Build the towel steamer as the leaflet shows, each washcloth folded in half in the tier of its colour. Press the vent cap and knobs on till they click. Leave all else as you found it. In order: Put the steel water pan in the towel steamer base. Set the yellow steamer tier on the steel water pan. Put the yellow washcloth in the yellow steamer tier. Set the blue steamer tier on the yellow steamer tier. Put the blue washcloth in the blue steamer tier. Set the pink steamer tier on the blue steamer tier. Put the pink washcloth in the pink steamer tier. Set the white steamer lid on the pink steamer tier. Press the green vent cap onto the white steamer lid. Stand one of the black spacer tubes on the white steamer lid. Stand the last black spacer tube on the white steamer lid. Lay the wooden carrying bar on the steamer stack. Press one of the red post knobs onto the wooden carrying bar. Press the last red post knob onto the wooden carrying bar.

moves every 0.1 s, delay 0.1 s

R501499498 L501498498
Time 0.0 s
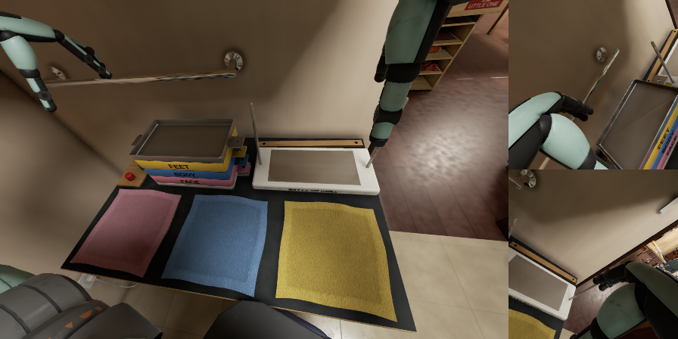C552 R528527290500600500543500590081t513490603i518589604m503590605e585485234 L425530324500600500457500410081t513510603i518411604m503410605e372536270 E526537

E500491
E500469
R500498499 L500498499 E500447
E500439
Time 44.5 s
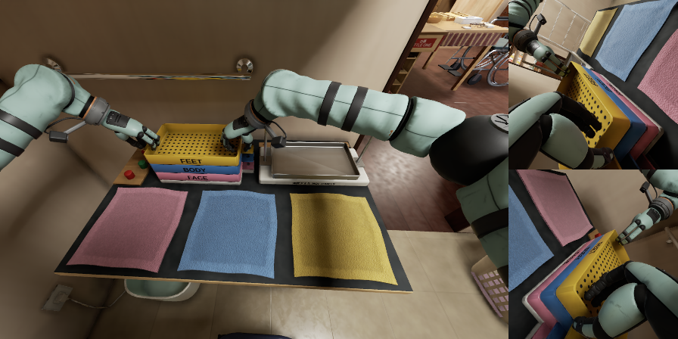C549 R489585345501597526400500506024t513522604i518557606m504558605e573541293 L426585348501597526400500506024t513479604i517442605m503442606e383557272 E503532

R501503498 L501504499
R501503498 L501504499
R501503498 L501503499
hold
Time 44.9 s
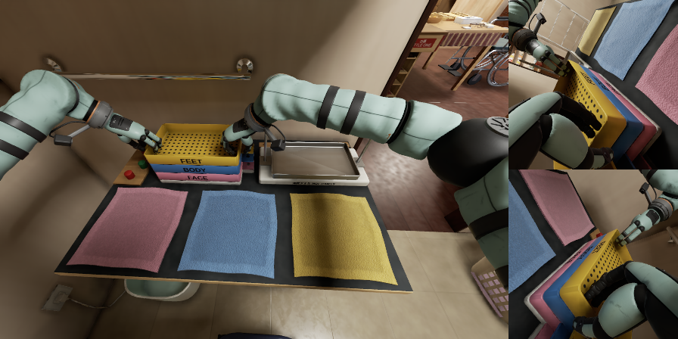C549 R489587344501597526400500506024t513522604i518557606m504558605e573542293 L426587348502597526400500506024t513479604i517442605m503442606e383558272 E503532

R501499499
L501498499
hold
Rt500504500i500495500m500497500 Lt500497500i500503500m500505499
Rt500505500i500494500m500495500 Lt500496500i500504500
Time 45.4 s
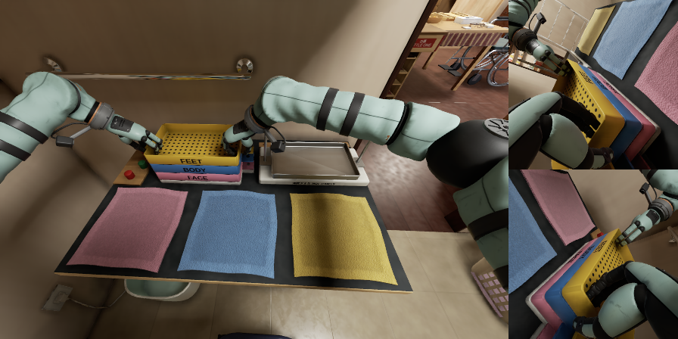C549 R489588344501597526400500506023t513522604i518557606m504558605e573543293 L426588348501597526400500506024t513479604i517442605m503442606e384558272 E503532

Ri500494500 Lt500496500m500505500
Rt500504500i500494500m500495500 Lt500496500i500504500m500504500
Rt500503500i500494500m500495500 Lt500497500i500504500m500504500
Rt500503500i500494499m500495500 Lt500497500i500504500m500505500
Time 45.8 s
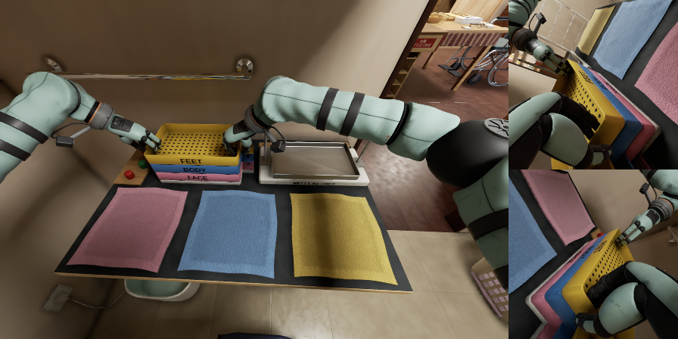C549 R489588344501597526400500506012t513527604i518550606m504552605e573543293 L426588348501597526400500506015t513474604i517447605m503448605e384558272 E503532

Rt500504500i500493499m500495500 Lt500497500i500504500m500505500
Ri500494500m500495500 Lt500496500i500504500m500505500
Rt499504500i500497500m500495500 Li500504500m500505500
Rt499504500i500501500m500495500 Lt500496500i500505500m500500499
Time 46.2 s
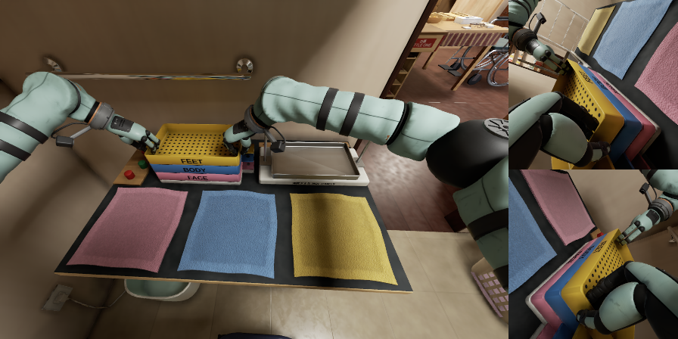C549 R489588344501597526400500506003t513531604i518545606m504547605e573543293 L426588348502597526400500506007t513471604i517451605m503452606e384558272 E503532

Rt500504500m500496500 Lt499496500i500505500m500499499
Rt500502499i500496499m500499499 Li501500500
Rt502516493i499485494m500494496 Lt500496500
Rt504529484i498476488m500489493 Lt500496500i500499499
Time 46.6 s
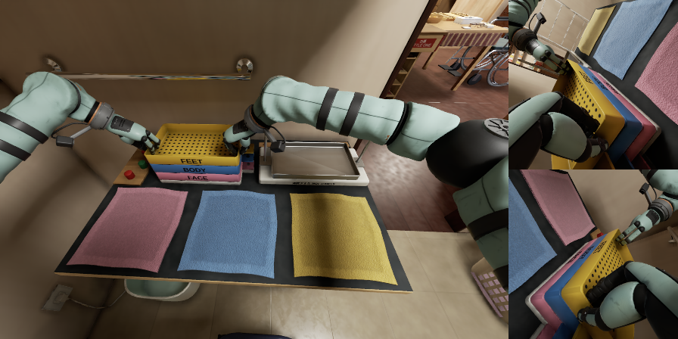C549 R489588344501597526400500506000t513532605i518545606m504545606e573543293 L426588348502597526400500506002t513467604i518453606m503452605e384558272 E503532

Rt505535478i496473484m501486492 Lt501492497i499509497m501503499
Ri495475485m501488493 Lt503479489i498519492m501508496
Ri496474485m503488493 Lt505468479i498527486m501513493
Lt505468478i498527485
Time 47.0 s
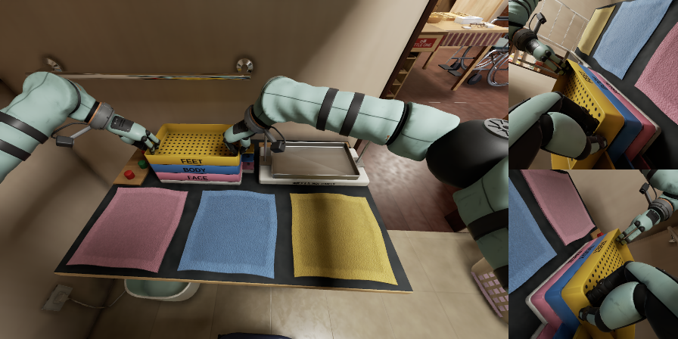C549 R489588344501597526400500506000t512534604i518543605m504544605e573543293 L426588348502597526400500506000t513464604i519454605m504453604e384558272 E503532

Lt505468479
hold
Li498526485
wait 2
R501490498 L501490498
R501481496 L501481496
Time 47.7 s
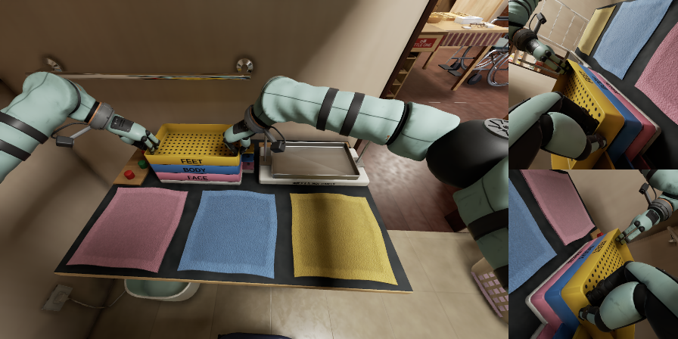C549 R489587344501597526400500506000t513534604i518543606m504544605e573543293 L426588348502597526400500506000t513463603i518454605m504454604e384558272 E503532

R502471494 L501471495501500501500
R502464494501500500500 L502464494
R502462494 L502461493502500500500
R503461494502500500500 L502460493
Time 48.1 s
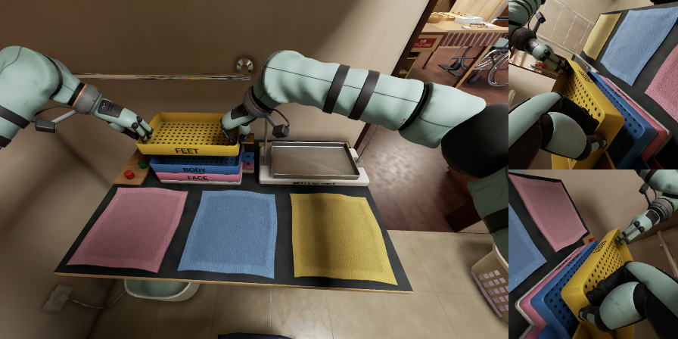C549 R489575343501596527400499506000t513534604i518543606m504544605e574537292 L426575347501596527400499506000t513463603i518454605m504454604e383553272 E503532

R502461494 L502461494502500500500
R503461494502500500500e497479497 L502461494
R504461494e497478496 L504461493502500500500
R507462494501499499500 L507462493
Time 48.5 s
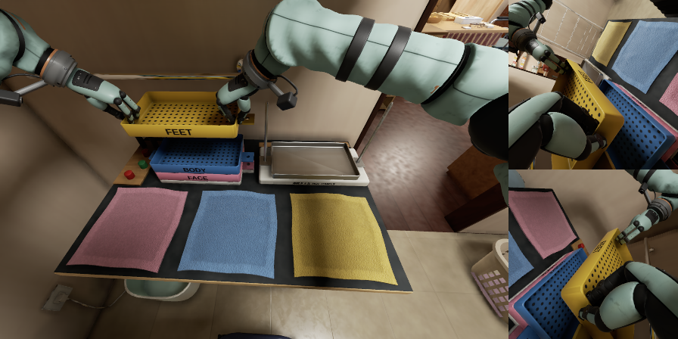C549 R490558341501596529400499506000t513534604i518543606m504544605e574528290 L427558344501596529400500506000t513463603i518454605m504454604e383545272 E503532

R515468495501499500500 L515467494501500500500
R525474496502500500500 L525473496501500500500
R533483498 L533484498
R537492499 L537492499
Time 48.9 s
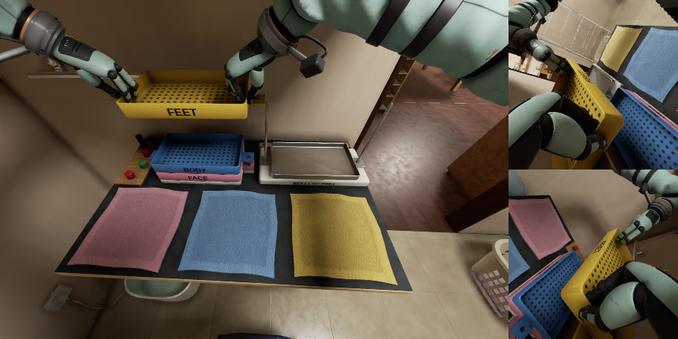C549 R498546340501595531400499506000t513534604i518543606m504544605e578521288 L435546343501595531400500505000t513463603i518454605m504454604e385539275 E503532

R538497499 L538497499
R538498499t507534478i497473483 L538498499
R538498499 L538498499501499500500
R539498499e523504489 L538498498
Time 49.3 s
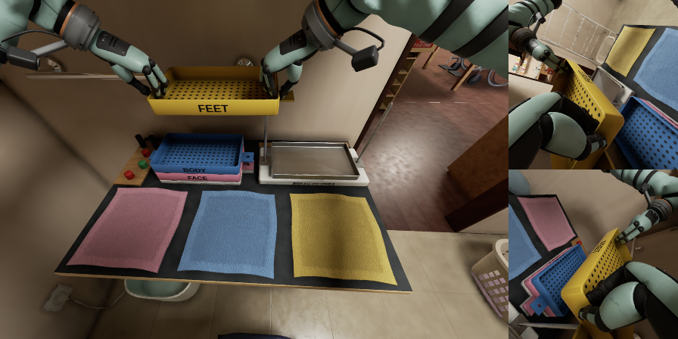C549 R514545339501595531400499506000t513534604i518543606m504544605e590523283 L451545343501595531400499505000t513463603i518454605m504454604e391539281 E503532

R539498500e521504489 L538498498
R538499500e520504488 L538498499
R538499500 L538499500
R538498499 L537499499
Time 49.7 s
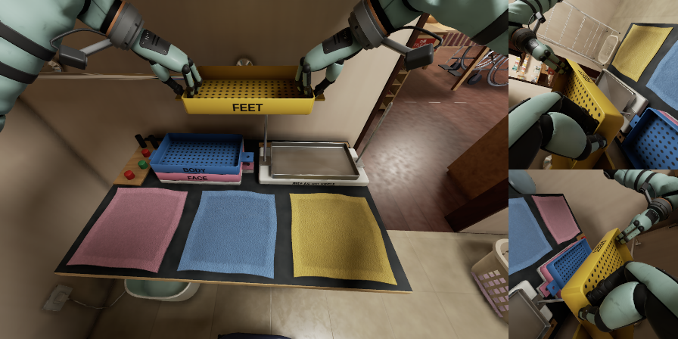C549 R531545340501595531400499506000t513534604i518543606m504544605e600524278 L467545343501595531400499505000t513463603i518454605m504454604e399539287 E503532

R538498499 L538499499
R538498500 L537499500
R537498500500499499500 L537498500
R537499499 L537499499
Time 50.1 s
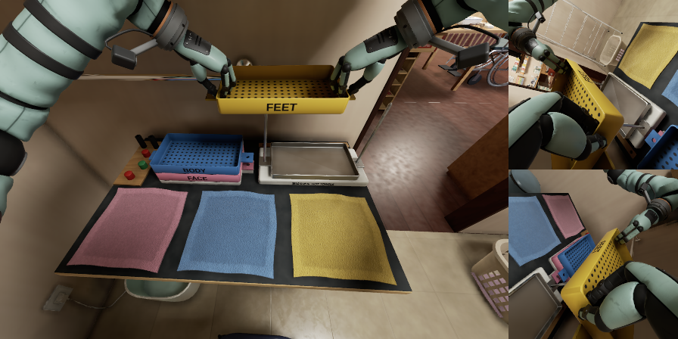C549 R547545340501595531400499505000t513534604i518543606m504544605e608526272 L484545343501595531400499505000t513463603i518454605m504454604e409538293 E503532

R537498499 L537499499
R537498500 L537499500
R537499502 L537499501
R535500503e504500496 L535500502
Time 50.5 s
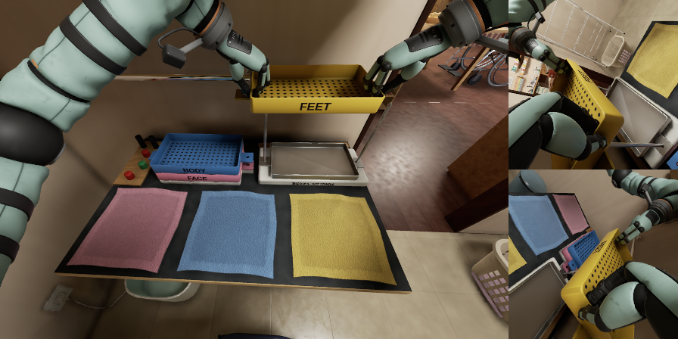C549 R564545341501595531400499505000t513534604i518543606m504544605e614528267 L501546343501595531400499505000t513463603i518454605m504454604e421536298 E503532

R528500503 L528500503m500510495
R520499502 L519500502
R509498501 L509500500
R501498499 L501499499
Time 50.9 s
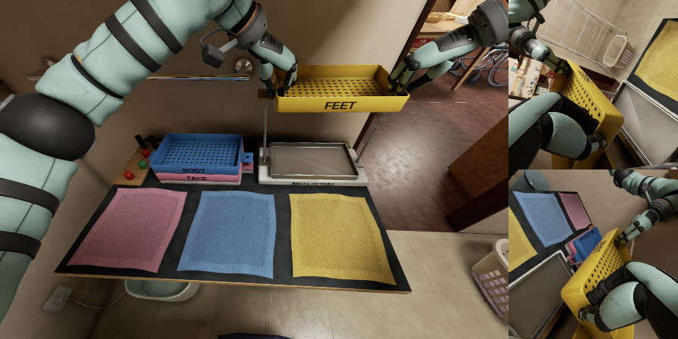C549 R575546342501595531400499505000t513534604i518543606m504544605e615528264 L512546345501595531400499505000t513463603i518454605m505454604e432535300 E503532

hold
hold
hold
hold
R498498499 L498499499
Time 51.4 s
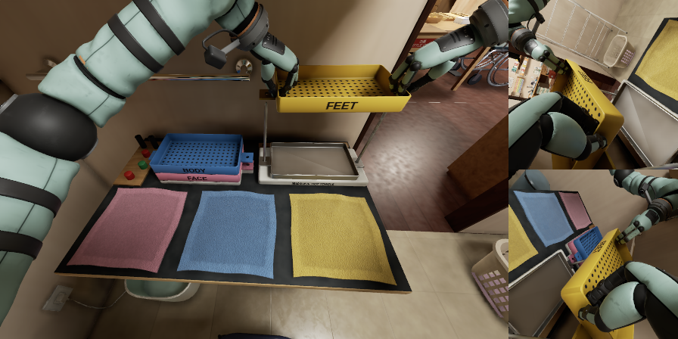C549 R575546342501595531400500505000t513534604i518543606m504544605e616528264 L512546345501595531400499505000t513463603i518454605m505454604e433535300 E503532

R497498499 L496499499
hold
L498498498
hold
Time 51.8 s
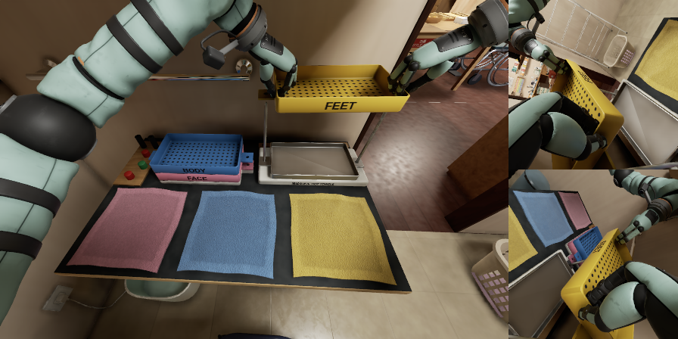C549 R575546342501595531400500505000t513534604i518543606m504544605e616528264 L512547345501595531400500505000t513463603i518454605m505454604e433535300 E503532

hold
R499499498500500500500
R499501498 L499500499
R499503498500500500500 L499502499500500501500
R499503499499500501500 L499503499
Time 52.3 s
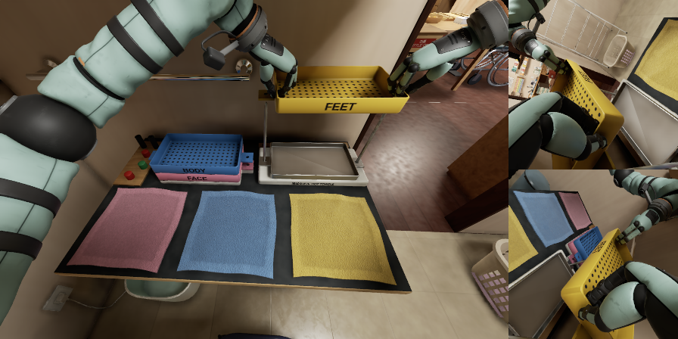C549 R575547342501595531400500505000t513534604i518543606m504544605e616528264 L512547345501595531400499505000t513463603i518454605m505454604e433536300 E503532

R499503499 L499502499499500501500
R499504498 L499502499
R499504498 L499502498
R499503498 L498503498
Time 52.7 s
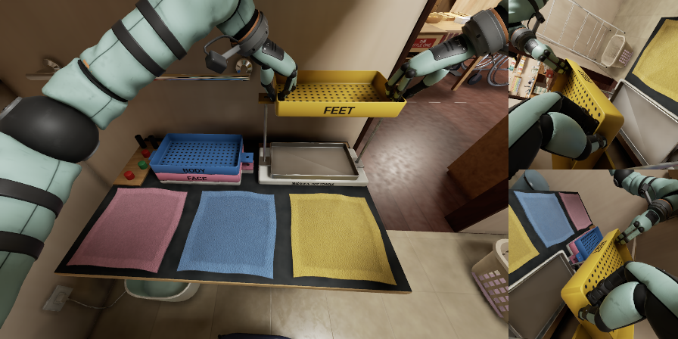C549 R575549342500595530400499505000t513534604i518543606m504544605e616529264 L512549345500595530400498505000t513463603i518455605m505454604e433536300 E503532

R499503499 L498504499
R499503499500500500500 L499504499
R499504499 L499504499
R499504498 L498504498
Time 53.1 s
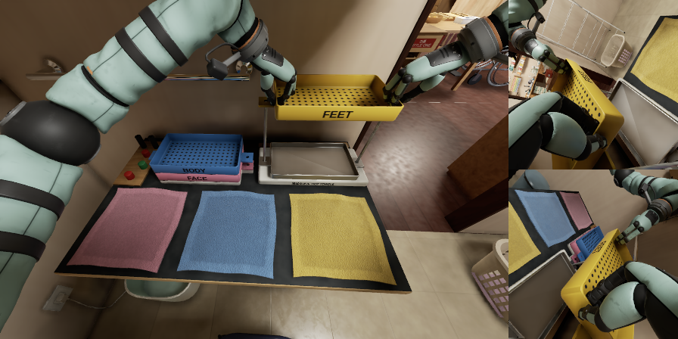C549 R575552342500596530400498505000t513534604i518543606m504544605e617531264 L512551345500595530400498505000t513464603i518455605m505454604e432538300 E503532

R499505499 L498504499
R499504500 L499504500t505469480i497526484
R499503499 L499504499
R499503498 L498504498
